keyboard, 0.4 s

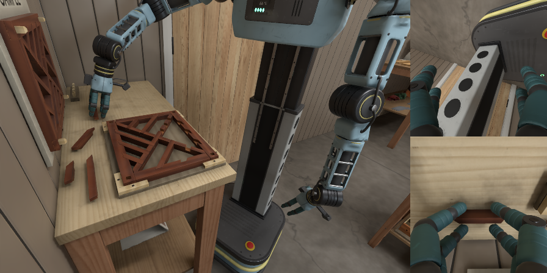R -371 326 668, -29 94 -15, 46 0 -89, 32, tips 19 -24 131, 19 24 131, -19 23 131, -19 -24 131. L 439 657 587, 6 80 60, -80 39 -45, 112, tips 19 66 131, 19 -66 131, -19 -66 131, -19 66 131. Base. Camera 1220, 3 52 85, 100 -6 0

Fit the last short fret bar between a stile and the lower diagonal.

R> a1 r15 s1
